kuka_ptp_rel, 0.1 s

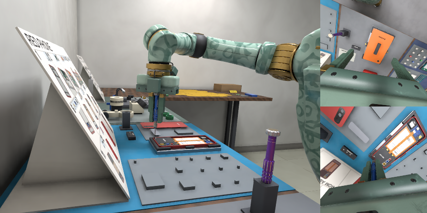R joints 127 55 -108 101 -113 102 143, 560 -305 76, 1 -1 -100, -76 66 -1, 13. L joints 138 44 -95 97 159 -128 101, 535 225 234, 0 0 -100, 0 100 0, 110. Torso joints 142. Base. Camera 807 268 221, -41 -90 -18, -91 40 5

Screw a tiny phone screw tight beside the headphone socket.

R: PTP_REL {A1 -0.10, A2 -0.01, A3 0.16, A4 0.10, A5 -0.13, A6 0.18, A7 1.50}
R: GRIP(0.3)
L: PTP_REL {A1 0.00, A2 0.05, A3 0.01, A4 0.05, A5 -0.01, A6 0.01, A7 0.00}
